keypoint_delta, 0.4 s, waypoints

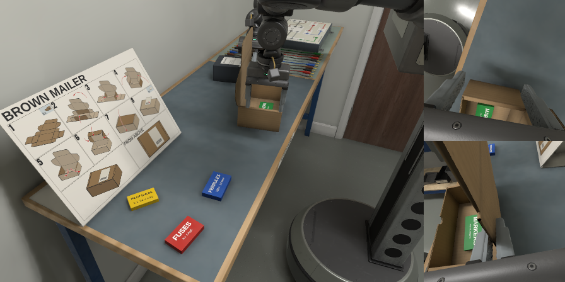R 134 430 1008, -19 57 -80, -97 0 23, 7. L 149 432 746, 0 100 0, -96 0 26, 84. Base. Camera 566, -1 60 80, 100 1 0

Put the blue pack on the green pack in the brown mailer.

R501500499491502503504502500 L432540401501500496502498502 B500500500
